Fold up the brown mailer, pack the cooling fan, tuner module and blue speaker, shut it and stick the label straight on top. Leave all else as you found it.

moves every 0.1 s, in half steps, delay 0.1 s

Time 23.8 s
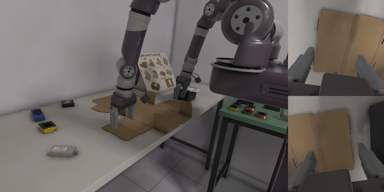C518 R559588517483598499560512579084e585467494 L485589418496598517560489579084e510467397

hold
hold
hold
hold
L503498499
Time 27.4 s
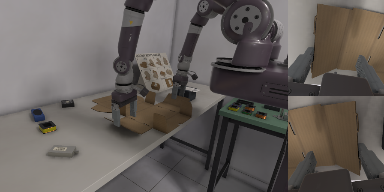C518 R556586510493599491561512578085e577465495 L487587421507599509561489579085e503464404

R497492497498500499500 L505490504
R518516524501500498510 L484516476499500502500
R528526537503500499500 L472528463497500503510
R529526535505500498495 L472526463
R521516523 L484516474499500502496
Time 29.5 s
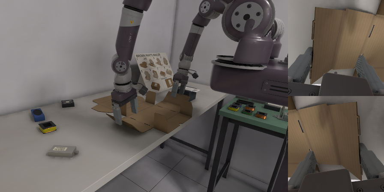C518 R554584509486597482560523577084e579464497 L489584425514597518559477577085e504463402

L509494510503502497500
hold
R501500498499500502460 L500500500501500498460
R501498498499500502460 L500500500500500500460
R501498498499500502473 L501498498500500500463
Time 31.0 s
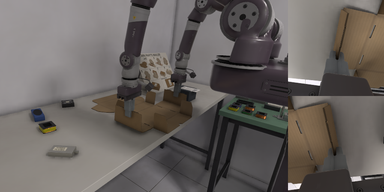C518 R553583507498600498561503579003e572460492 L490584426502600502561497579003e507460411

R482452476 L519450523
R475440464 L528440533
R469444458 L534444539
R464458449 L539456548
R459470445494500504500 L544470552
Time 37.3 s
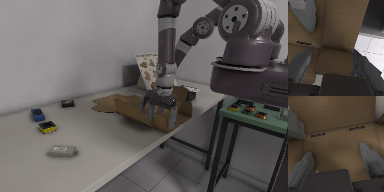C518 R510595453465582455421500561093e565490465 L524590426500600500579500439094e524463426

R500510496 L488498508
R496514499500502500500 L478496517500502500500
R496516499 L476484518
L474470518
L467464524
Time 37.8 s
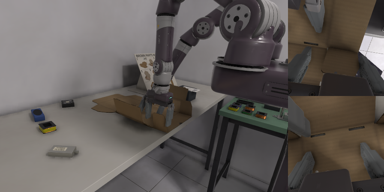C518 R510595454465582454421500561094e565491466 L520588428501600499578499438094e523462426

L465466529
L462470532
L458476535
L456484536
L454492536
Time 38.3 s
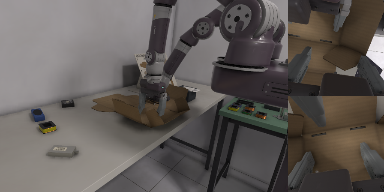C518 R509595454464582455421500562094e565491466 L513581434502600498578498438094e522455423

R502512494 L454500536
R504510495 L454508534505500504500
R503508497 L457516533
R503506497 L465520529
L480518522
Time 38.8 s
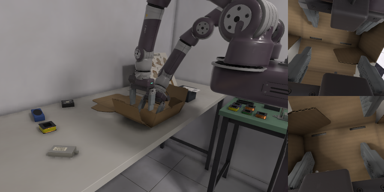C518 R509595454464582455421500562094e565490466 L501580443502600499578498438094e518457423

L494514515
L501510509
L503508503
hold
hold
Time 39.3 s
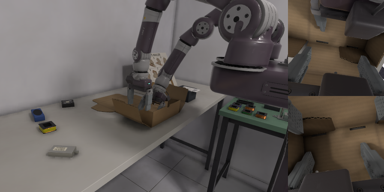C518 R509595454464582455421500562094e565490466 L499581446501600499578499438094e518460424

R518472516509500493500
R530440533518500486500
R534418539524500484500
R539418532523498481500
R544430513523498481500
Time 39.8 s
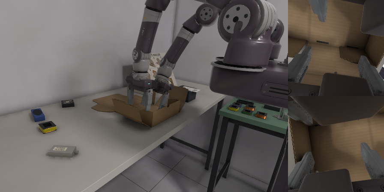C518 R515583460472590466421499562094e567476465 L499581446501600499578499438093e518460424

R549450491522500483500
R540494475517500485500
R526538467511500489500
R505572470
R492582477
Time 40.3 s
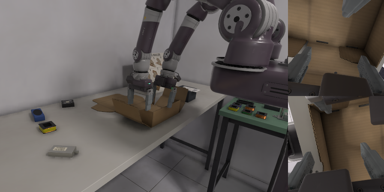C518 R524581456483596479421500562094e567464459 L499581446501600499578499438094e518460424

R486572486
R486554492
R491536496
R495524496 L503500497
L498472495
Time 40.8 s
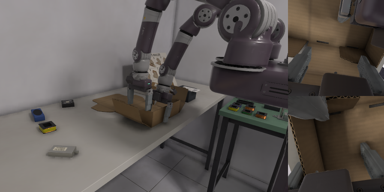C518 R521596454484597479421500562093e562479457 L499581446501600499578499438094e518460424

R501508498 L485442500
L456452525
L430480552
R501506498 L416498566
L421504564
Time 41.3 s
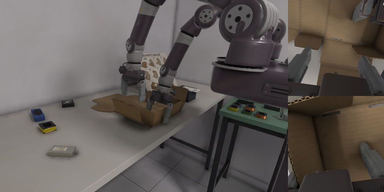C518 R521597454483597481422498562094e562480457 L489572453500600500578500438094e516457423

L446534545
L472564523
L493580506
L506576496
L509550495
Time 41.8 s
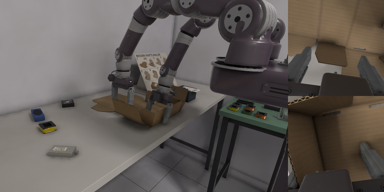C518 R521597454482597481422498562094e562480457 L479586461501600500579499438094e510475427

hold
L503502499
hold
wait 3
L503502499
hold
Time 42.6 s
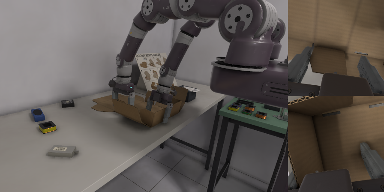C518 R521597454482597481422498562094e562480457 L479590460500600500579501438094e510480427

hold
hold
R494508500 L505500493
R487510499 L506496490
R487510499 L514482482
L525470475
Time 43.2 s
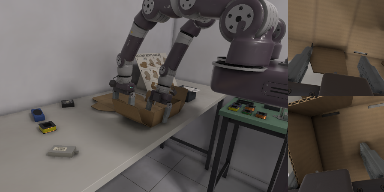C518 R520597454483597481422498562093e561480457 L480589460499600501578502438094e510479427

L534466468
L542470465
R496510499 L545476462
L548484459496502494494
L549494457
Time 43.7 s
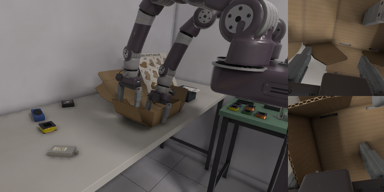C518 R519597454482597481422498562093e561480457 L488580453498600502578503438094e514465424

L549506457494500493492
R496508499 L546516460
R496506499 L541520467495500496480
R496504499 L528518483
R496502499 L517514496
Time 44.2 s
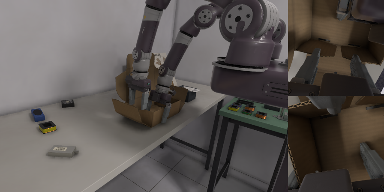C518 R519597454482597481422498562093e561480457 L498580445498600502578502437061e517459423

hold
L509514495
hold
hold
R504484500
R510460502 L507514492
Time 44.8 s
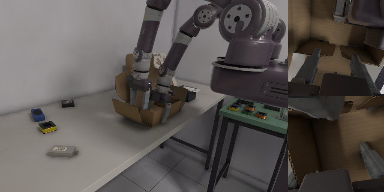C518 R519597454483597481422499562094e561480457 L499580446499600501578501437061e518459424

R515430510
R519410516
R520402521501502498500
R519408523501504496500
R522430532504514491500
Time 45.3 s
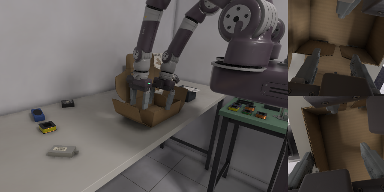C518 R522581457483596480422499562094e567464458 L499580446500600500578500437061e518459424

R526452543507526488500
R527464545510532485500
R527466545510532485478
R529466546510532485500
R529464546512532485460
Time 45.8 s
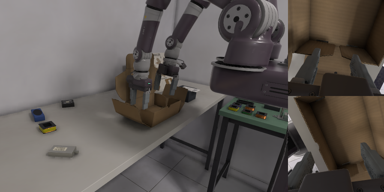C518 R529566467488599488435501576094e571450461 L499580446500600500578500437061e518459424

R529464546512532485500
R525468544512530485500
R517478528508520490500
hold
hold
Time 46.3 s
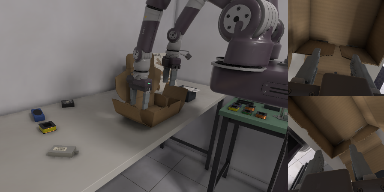C518 R536558479499600500459500591053e574444462 L499580446500600500578500437061e518459424

R502498501501500498462
hold
R501500498
hold
hold
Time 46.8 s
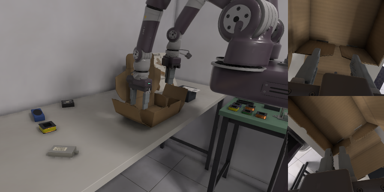C518 R536557479500600500460500591015e574444462 L499580446500600500578500437061e518459424

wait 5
R500500504500502500500
R503504525505510504500
R511510560511526511500e504500527 Le497512501
R522514597518542520500e512502541
R531516624519554527500e521502556 Le497512501
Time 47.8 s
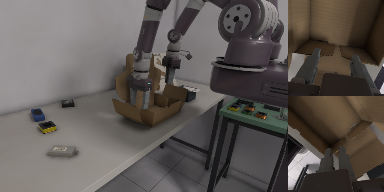C518 R536558483498600503465497594015e574444465 L499580445500600500578500437061e518459423

R540514632516564536500e533506564 Le500512500
R549508622510568545500
R553502600499568551500e553506566 Le500512500
R550496576490564554500
R543490543481554553500e562508550
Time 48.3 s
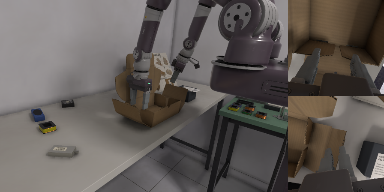C518 R548562516471593523528486595015e583445483 L499580445500600500578500437061e519459423

R535486520478544545500e554506538
R526486506477532536500e543506528
R515490500484520524500
hold
R501498496499502502500
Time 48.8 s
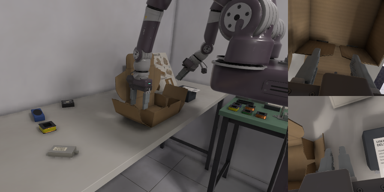C518 R556560522447582522560518578015e595446492 L499580446500600500578500437061e519459423

hold
hold
R502544501 L505512493
R501584503499500502500
R494576489493500506500 L504512495
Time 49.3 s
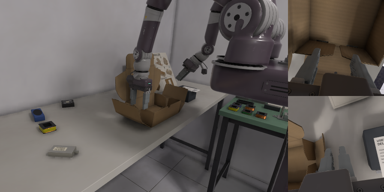C518 R556561522446581522561519577015e595449494 L499580446500600500578500437061e519459423

R483540472487500510504
R473510459479500515500
R469498453472500521515
R467506453470500522500
R466520450472500521516
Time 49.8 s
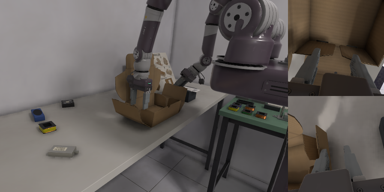C518 R551574516437577511558537573033e592461500 L500580446500600500578500437061e519459423

R463520447479500515500
R460516443487498512500
R459510441
R459508441500500500500
R463506447513500488500
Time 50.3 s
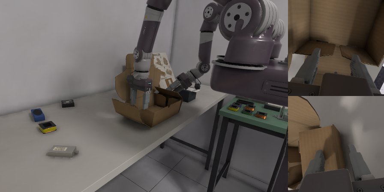C518 R542578504427569499552555565049e585469500 L500580446500600500578500437061e519459423

R468504455525498480500
R476502463531498476500
R482502469529500475500
R490500481519500484500
R497502492510500491500
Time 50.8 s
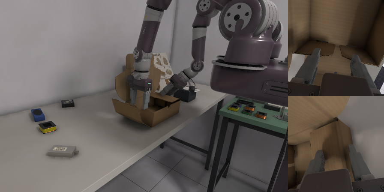C518 R533579493439578513559533574049e571465482 L500580446500600500578500437061e519459423

R499506497513498490500
R498510499522500483500
R500512500528500479500
R503514499528500479500
R504522500520500482500
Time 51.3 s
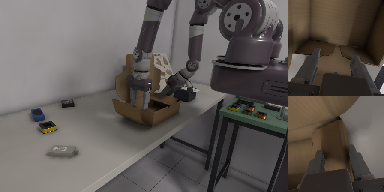C518 R532580492449582526561513578049e566464473 L500580446500600500578500437061e519459423

R506530502511500489500
R505534504
R504546501501500498495
R501540503
R504534501500500500497
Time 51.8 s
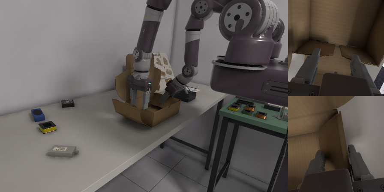C518 R533587492456583534562501579048e562471470 L499580446500600500578500438061e519459423

R510518508
R514504514500500500497
R512496513
R509492510
hold
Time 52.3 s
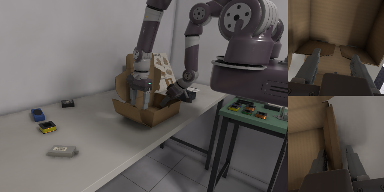C518 R534593494456583534562501579040e562476473 L499580446500600500578500437061e519459423

R503496503
hold
R501498503503502499484
hold
hold
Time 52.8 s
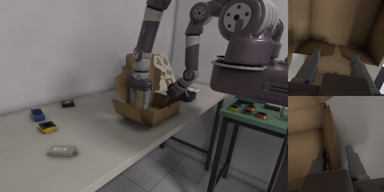C518 R535592495456583534562501579030e563475474 L499580445500600500578500438061e519459423

hold
R501498503502500501490
hold
hold
hold
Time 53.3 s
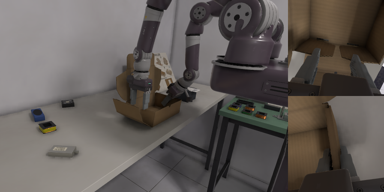C518 R535592496455583534562501579020e563475474 L500580445500600500578500437062e519459423

R499500497501500498490
R497500497501500498490
R496500494503500499492
R496500494503500499492
R496500494501500498492
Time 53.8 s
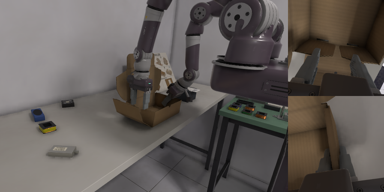C518 R536592496455583534562501578016e563475474 L500580446500600500578500437061e519459423

hold
hold
hold
R496500494503500499510
R497500497503498499506
